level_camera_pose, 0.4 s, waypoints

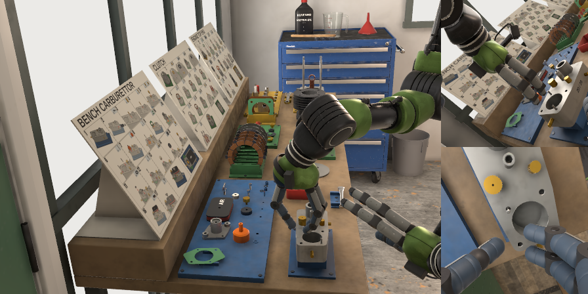R 132 513 846, 8 100 1, 89 -7 -45, 18, tips 0 -18 145, 12 17 146, -12 17 147. L 236 445 734, -56 -6 82, 50 76 40, 126, tips 0 75 145, 12 -74 147, -12 -74 147. Base. Camera 608, -2 37 93, 100 6 0
R533628461508600501589493455018t500500500i500500500m500500500 L559611434444494582550576540126t500500500i500500500m500500500 B500500500

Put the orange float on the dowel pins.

R505633483500600500571500430018 L559611434444494582551576540126
